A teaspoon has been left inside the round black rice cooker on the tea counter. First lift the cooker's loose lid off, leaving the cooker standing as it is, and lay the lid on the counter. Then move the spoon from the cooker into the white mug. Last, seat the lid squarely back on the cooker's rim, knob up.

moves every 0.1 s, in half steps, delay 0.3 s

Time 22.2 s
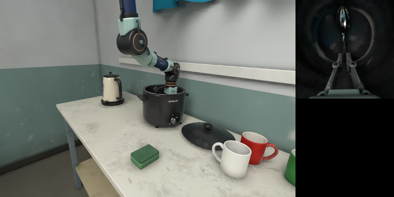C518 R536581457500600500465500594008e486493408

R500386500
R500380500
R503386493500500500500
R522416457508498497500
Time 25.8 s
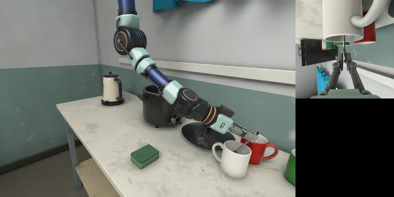C518 R584566352590542486516500599008e487493398

hold
R500500500
R500500500500500500514
hold
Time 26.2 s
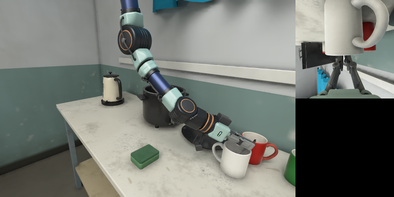C518 R583571352590542486516500599008e490492395

hold
hold
R496494500498500499500
R478470511494498493500
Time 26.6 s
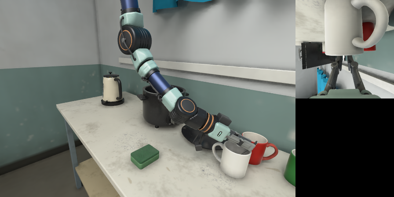C518 R583571352589542486516500599019e490492395

R460446525492496488507
R463448543493482495500
R479464556498466506511
R494484569503456520500
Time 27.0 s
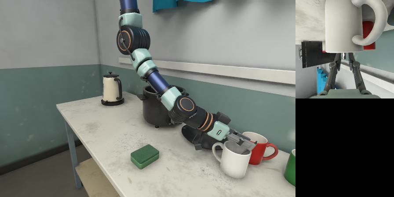C518 R582569352590541485516501599022e487493397

R496498578504452532508
R500502580501454539500
R500504580497456546509
R498506585490460556500
